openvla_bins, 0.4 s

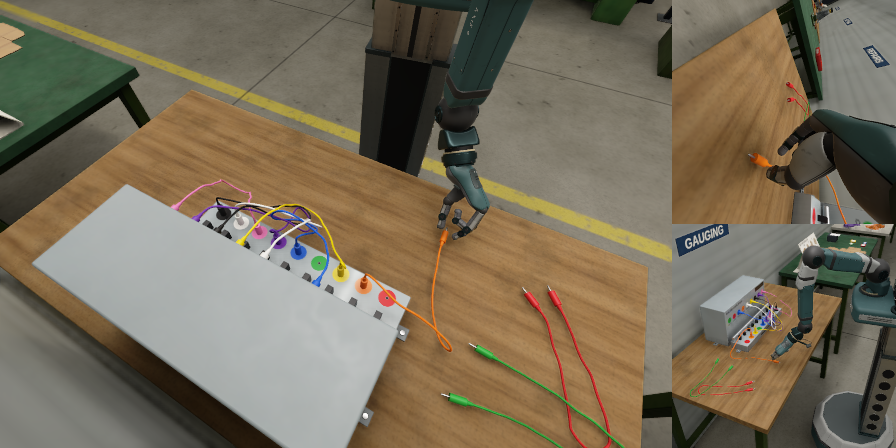R 244 11 691, -35 77 53, 67 60 -44, 11, tips 15 28 125, 15 65 126, 6 44 74. Camera 1447, -1 -55 -83

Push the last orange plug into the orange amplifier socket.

129 133 138 102 89 120 30 128 128 128 128 128 128 128 128 128
